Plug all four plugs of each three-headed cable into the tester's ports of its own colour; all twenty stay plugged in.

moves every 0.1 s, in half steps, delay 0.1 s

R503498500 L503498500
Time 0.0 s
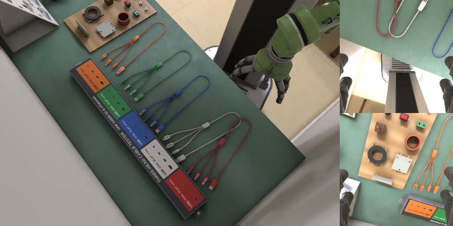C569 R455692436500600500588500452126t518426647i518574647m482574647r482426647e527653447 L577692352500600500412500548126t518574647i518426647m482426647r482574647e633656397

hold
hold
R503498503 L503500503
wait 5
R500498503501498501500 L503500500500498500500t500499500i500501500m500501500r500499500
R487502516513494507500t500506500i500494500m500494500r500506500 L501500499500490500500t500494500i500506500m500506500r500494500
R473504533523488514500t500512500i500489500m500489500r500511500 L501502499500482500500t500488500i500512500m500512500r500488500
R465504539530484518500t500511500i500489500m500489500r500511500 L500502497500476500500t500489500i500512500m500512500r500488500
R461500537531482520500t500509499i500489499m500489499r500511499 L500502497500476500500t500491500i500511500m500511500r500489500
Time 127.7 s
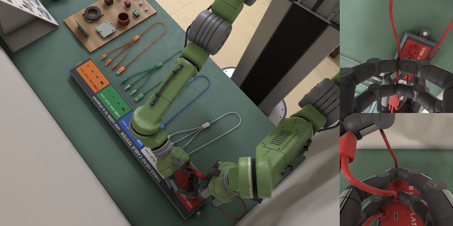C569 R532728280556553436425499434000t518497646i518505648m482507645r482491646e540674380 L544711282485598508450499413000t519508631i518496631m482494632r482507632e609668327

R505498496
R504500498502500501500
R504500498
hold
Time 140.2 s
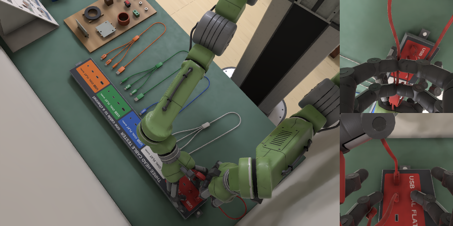C569 R534731278549566443424499435087t518454647i518557647m482528646r482472646e543672379 L544711282485598508450499413000t519508631i518496631m482495631r482507632e609668327

hold
hold
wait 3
R499492504t500501500i500487500m500516500r500484500 L498496499t500475478i500533465m500534465r500466465
R496486509 L495496496500498500500t500474475i500535460m500536460r500464460
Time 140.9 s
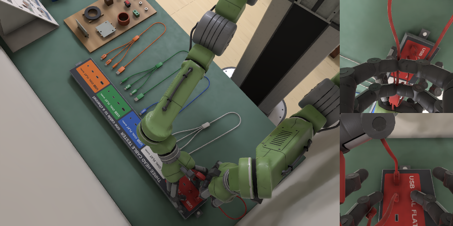C569 R533730278549566443424499435085t518455647i518556647m482530646r482470646e543671379 L544711282485598508450499413000t519508631i518496631m482495631r482507632e609668327

R492482514m500514500r500486500 L495496494500496500500t499473475
R488480516498502499500 L495496494500496500500t499476479i500533466m500534465r500466465
R483478523497504498500 L493494492500492500500t499478482i500530472m500531471r500469471
R480476527494506495500 L492492494500488500500t500481486i500526478m500527477r500473477
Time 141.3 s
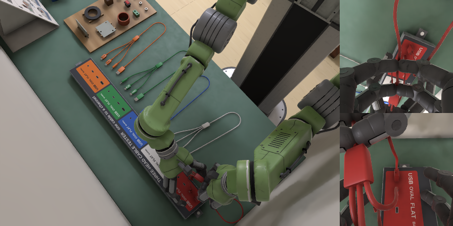C569 R531726281548565442423499436074t518455647i518545647m482544646r482456646e543672382 L542711280485599508453500412000t518508631i518496631m482495631r482507632e608666326

R476472532492508494500 L493494500500478500500t500484489i500522483m500523483r500478483
R471472536490508493500 L494496505500470500500t500485489i500521483m500522483
R463476540489510492500 L494496508499466502500
R455482541487512491500 L493498510499466502500i500522482m500523482
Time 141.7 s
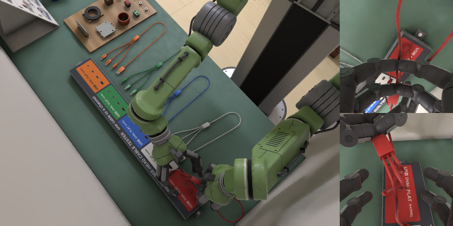C569 R524721288547559434419499441074t518455647i518545647m482544646r482456646e543673389 L540710280484599505471500404000t518507632i518496632m482494632r482507632e607668327

R449494539484514491500 L493500510500466500500
R440502538483514490500 L492500511500466500500
R438512537484516488500 L492498511500468500500
R441512533484516488500 L492498511502468501500
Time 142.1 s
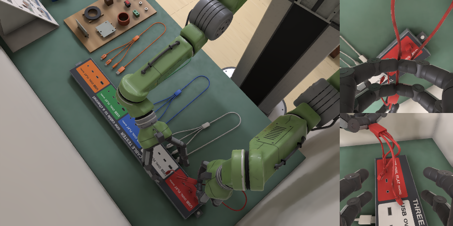C569 R512721296544548424413499450074t518455647i518545647m482544646r482456646e540676395 L538710282483599501495500400000t518508632i518496632m482494632r482507632e607670329

R463508523 L490496510502466501500t500482485i500525478m500527478r500474478
R486502509496504499500 L490496510500468500500t500483487i500524480m500525480r500476480
L495496506500480500500t500481484i500527476m500528476r500473476
R504500501500500500500
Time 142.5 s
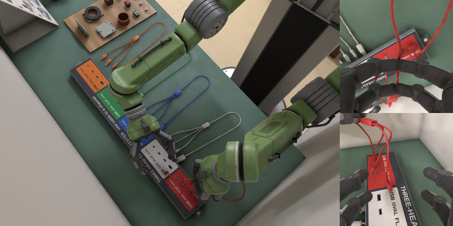C569 R507722298542543420411500454074t518455647i518545647m482544646r482456646e539677397 L536710284483599497515500401000t518507632i518496632m482494632r482507632e606671330

Lt500484488i500522482m500524482r500477482
R503498500 L502500501499500502500t501485488m500523482
Lr500478482
hold
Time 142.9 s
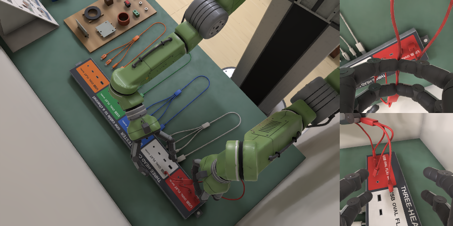C569 R507722298542543420411500454074t518455647i518545647m482544646r482456646e539677397 L536710284483598497516500401000t518507632i518496632m482494632r482507633e606671330

hold
hold
hold
hold
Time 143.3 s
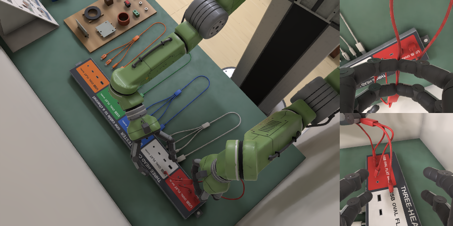C569 R507722298542543420411500454074t518455647i518545647m482544646r482456646e539677397 L536710284483598497516500401000t518507632i518496632m482494632r482507633e606671330

hold
hold
R506498492509504492500t500503500i500497500m500497500r500503500
R509500484519508484500t500509500i500492500m500491500r500509500
